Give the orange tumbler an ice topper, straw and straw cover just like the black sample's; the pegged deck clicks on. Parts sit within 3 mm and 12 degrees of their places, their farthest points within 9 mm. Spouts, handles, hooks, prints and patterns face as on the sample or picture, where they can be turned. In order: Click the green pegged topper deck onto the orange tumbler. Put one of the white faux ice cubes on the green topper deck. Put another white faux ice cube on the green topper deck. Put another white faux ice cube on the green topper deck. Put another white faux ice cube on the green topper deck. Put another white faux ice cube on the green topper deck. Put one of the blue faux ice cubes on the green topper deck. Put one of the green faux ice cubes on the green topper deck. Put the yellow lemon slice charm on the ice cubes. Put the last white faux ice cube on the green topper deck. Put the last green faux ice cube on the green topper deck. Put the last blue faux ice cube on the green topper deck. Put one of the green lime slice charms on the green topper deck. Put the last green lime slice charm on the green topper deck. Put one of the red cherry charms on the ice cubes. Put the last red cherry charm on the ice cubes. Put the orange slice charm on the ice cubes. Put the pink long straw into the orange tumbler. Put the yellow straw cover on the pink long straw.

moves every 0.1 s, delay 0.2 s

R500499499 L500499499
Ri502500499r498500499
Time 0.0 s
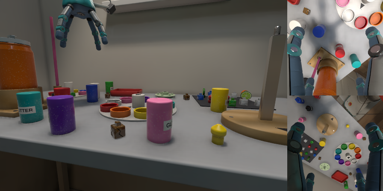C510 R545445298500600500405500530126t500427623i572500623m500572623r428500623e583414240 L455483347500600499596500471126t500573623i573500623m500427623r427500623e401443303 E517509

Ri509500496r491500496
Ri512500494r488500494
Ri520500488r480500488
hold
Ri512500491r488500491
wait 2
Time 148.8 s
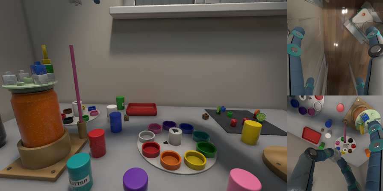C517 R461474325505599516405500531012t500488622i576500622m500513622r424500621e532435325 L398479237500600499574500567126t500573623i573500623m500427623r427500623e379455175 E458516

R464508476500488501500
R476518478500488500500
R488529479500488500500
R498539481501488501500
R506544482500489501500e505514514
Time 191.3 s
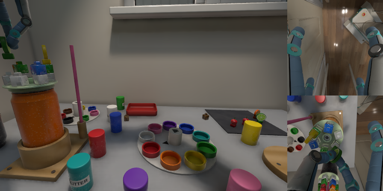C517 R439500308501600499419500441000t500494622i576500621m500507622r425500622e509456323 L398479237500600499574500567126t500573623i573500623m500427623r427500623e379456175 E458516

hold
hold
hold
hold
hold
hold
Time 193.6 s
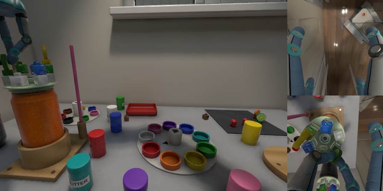C517 R438506308498600499418498443000t500494622i576500621m500507622r425500622e510458324 L398479237500600499574500567126t500573623i573500623m500427623r427500623e379456175 E458516

hold
R501499499500500499500t500516489m500475482
Rt500507496m500489494
Rt500499500m500501500
R501499500t500498500m500502500
Rt500497500m500503500
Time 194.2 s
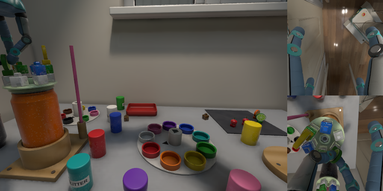C517 R438506308499600499418499443001t500493622i576500621m500508622r425500622e509458324 L398479237500600499574500567126t500573623i573500623m500427623r427500623e379456175 E458516

Rt500496500m500503500
Ri501500499r499500499
hold
R501496499t500498500i509500495m500502500r490500495
R501492499t500498500i515500492m500502500r488500493
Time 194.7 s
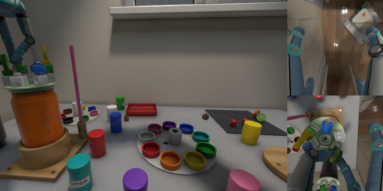C517 R438507308499600499418499443010t500489622i576500621m500512623r425500622e509459324 L398479237500600499574500567126t500573623i573500623m500427623r427500623e379456175 E458516

R501484499t500498501r488500493
R503475500t500498501i509500494m500502501r489500492
R509471501500499500500t500498501i507500494m500502501r491500493
R519472504t500498500i506500495r493500494
R531479508500499500500
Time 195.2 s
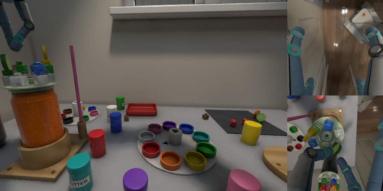C517 R439499308499600499418499442015t500486623i590500613m500514623r410500614e510456323 L398479237500600499574500567126t500573623i573500623m500427623r427500623e379456175 E458516

R542488511500498500500m500501500e538491520
R549495514r499500500
R552498514500498500500
R552499514r499500500
R552499514500499499500
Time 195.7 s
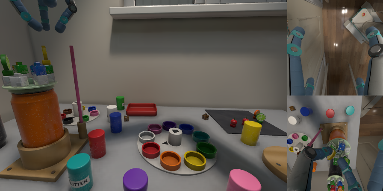C517 R459492314499600499420498440018t500484623i596500609m500515623r404500609e526451331 L398479237500600499574500567126t500573623i573500623m500427623r427500623e379456175 E458516

R552499514500498499500
R553499514e554501505
R553499514500499499500e554499500
R552498514500498499500
R551498514
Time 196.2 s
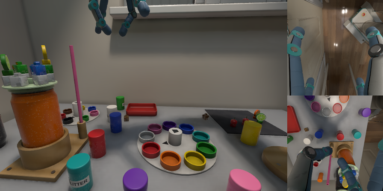C517 R488492323499600499422499438018t500484623i596500608m500515623r404500609e555452338 L398479237500600499574500567126t500573623i573500623m500427623r427500623e379456175 E458516

R552499514500498500500
R552501514
R551505514500499499500
R549511513500498499500
R547518513
